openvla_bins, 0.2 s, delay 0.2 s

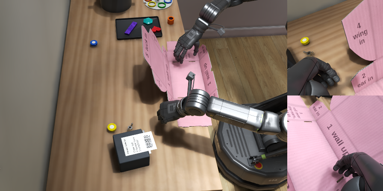R 207 -181 1422, 0 62 78, -83 44 -35, 71, tips 15 4 125, 21 90 126, 4 91 125, -12 91 122, -28 92 108. L 113 64 1203, 20 25 95, 98 -6 -19, 32, tips 15 -23 125, 21 -70 126, 4 -70 126, -13 -71 122, -28 -72 109. Base. Camera 1836, 0 -63 -78

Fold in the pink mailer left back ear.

130 133 134 127 128 127 193 128 128 128 128 128 128 128 128 128 128 128 128 128 128 128 133 128 129 128 126 130 85 128 128 128 128 128 128 128 128 128 128 128 128 128 128 128 128 128 128
